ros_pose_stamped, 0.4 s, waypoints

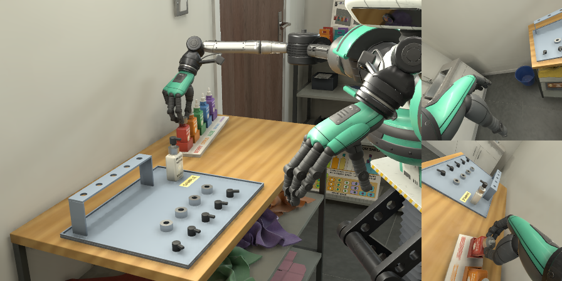R 500 -536 114, 0 0 -100, 68 73 0, 22, tips 15 27 124, 24 63 125, 7 65 125, -10 43 56, -22 42 51. L 371 364 274, 0 0 -100, -100 0 0, 96, tips 15 12 123, 21 -106 124, 4 -106 125, -13 -107 122, -28 -104 102. Base. Camera 652 1094 636, -13 -93 -34, -99 16 -3
right_pose: {position: {x: 0.5002, y: -0.5361, z: 0.1140}, orientation: {x: -0.367, y: -0.930, z: 0.002, w: 0.001}}
right_gripper: {position: 0.0220}
right_thumb: {thumb_x: 0.0152, thumb_y: 0.0270, thumb_z: 0.1240}
right_index: {index_x: 0.0243, index_y: 0.0630, index_z: 0.1252}
right_middle: {middle_x: 0.0066, middle_y: 0.0650, middle_z: 0.1245}
right_ring: {ring_x: -0.0099, ring_y: 0.0431, ring_z: 0.0557}
right_little: {little_x: -0.0220, little_y: 0.0419, little_z: 0.0508}
left_pose: {position: {x: 0.3706, y: 0.3636, z: 0.2741}, orientation: {x: 0.707, y: -0.707, z: 0.000, w: 0.001}}
left_gripper: {position: 0.0960}
left_thumb: {thumb_x: 0.0150, thumb_y: 0.0120, thumb_z: 0.1231}
left_index: {index_x: 0.0211, index_y: -0.1057, index_z: 0.1242}
left_middle: {middle_x: 0.0040, middle_y: -0.1062, middle_z: 0.1253}
left_ring: {ring_x: -0.0126, ring_y: -0.1069, ring_z: 0.1215}
left_little: {little_x: -0.0281, little_y: -0.1044, little_z: 0.1022}
base: {forward: 0.0000, left: 0.0000, turn_left: 0.000}

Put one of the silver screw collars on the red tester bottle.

right_pose: {position: {x: 0.4987, y: -0.5357, z: 0.1127}, orientation: {x: -0.668, y: -0.744, z: 0.002, w: 0.000}}
right_gripper: {position: 0.0070}
right_thumb: {thumb_x: 0.0173, thumb_y: 0.0404, thumb_z: 0.1210}
right_index: {index_x: 0.0230, index_y: 0.0562, index_z: 0.1233}
right_middle: {middle_x: 0.0055, middle_y: 0.0592, middle_z: 0.1226}
right_ring: {ring_x: -0.0100, ring_y: 0.0433, ring_z: 0.0556}
right_little: {little_x: -0.0216, little_y: 0.0420, little_z: 0.0507}
left_pose: {position: {x: 0.3702, y: 0.3635, z: 0.2744}, orientation: {x: 0.707, y: -0.707, z: 0.000, w: 0.001}}
base: {forward: 0.0001, left: 0.0001, turn_left: 0.000}
